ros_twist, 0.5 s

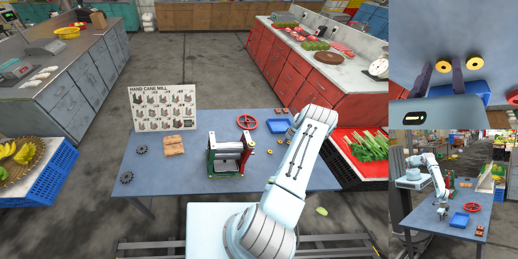R 567 -407 16, 0 0 -100, 2 100 0, 42. Base. Head 0 49. Camera 18 184 779, 65 0 -76, 0 -100 0

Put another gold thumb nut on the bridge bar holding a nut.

twist: {linear: {x: 0.000, y: 0.000, z: 0.000}, angular: {x: 0.00, y: 0.00, z: 0.00}}
gripper: {position: 0.019}
cmd_vel: {linear: {x: 0.000, y: 0.000}, angular: {z: 0.000}}
head: {pan: 0.00, tilt: 0.00}
